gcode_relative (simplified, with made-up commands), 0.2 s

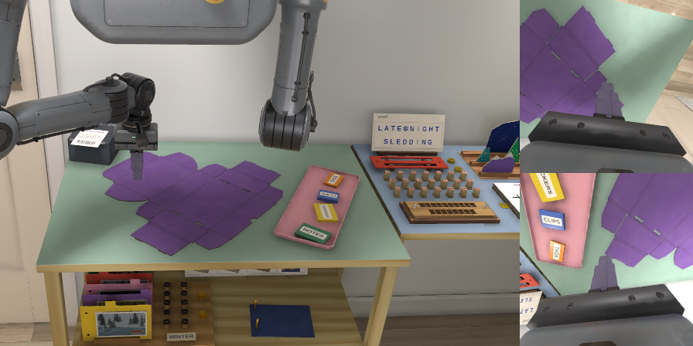R 347 -339 145, 12 -1 -99, 9 100 0, 0. L 212 57 144, 0 0 -100, 10 100 0, 0. Base. Camera -1019 105 870, 83 -23 -50, -22 -97 8

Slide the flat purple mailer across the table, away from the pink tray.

T1 G91 G1 X0.6 Y-0.4 Z-28.2
T2 G91 G1 X1.2 Y1.8 Z-28.1 A0.0 B0.0 C0.0 S0.3
